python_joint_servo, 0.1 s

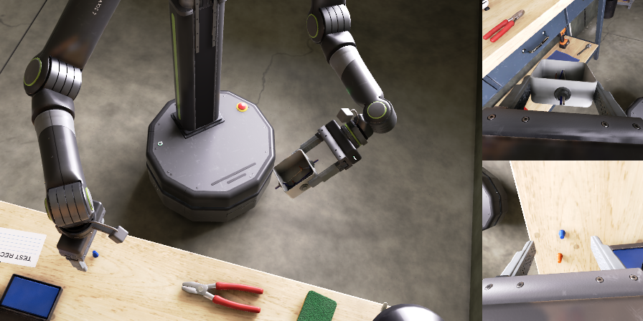R joints 20 50 68 47 -95 -56, 488 -574 55, 0 0 -100, 70 -71 0, 82. L joints 29 -8 64 55 -84 79, 544 -61 45, -4 -87 -50, -95 18 -25, 85. Torso joints 855. Camera 948 -561 1117, -40 30 -87, 51 86 7
right.servo_j([0.348, 0.875, 1.190, 0.824, -1.650, -0.979])
right.gripper.move(0.082)
left.servo_j([0.504, -0.134, 1.121, 0.956, -1.471, 1.376])
left.gripper.move(0.085)
torso.move(0.855)

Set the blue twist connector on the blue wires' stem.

right.servo_j([0.348, 0.849, 1.153, 0.800, -1.618, -0.999])
right.gripper.move(0.042)
left.servo_j([0.504, -0.134, 1.121, 0.957, -1.471, 1.376])
left.gripper.move(0.075)
